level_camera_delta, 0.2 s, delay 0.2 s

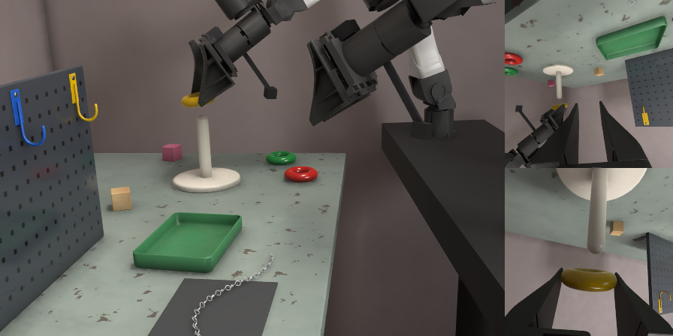R -114 192 1186, -80 55 -26, 30 -1 -96, 69. L 94 175 860, -70 53 48, -57 0 -82, 29. Camera 1168, -1 28 96, 100 5 0

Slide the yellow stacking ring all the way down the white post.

R504522497501500500490
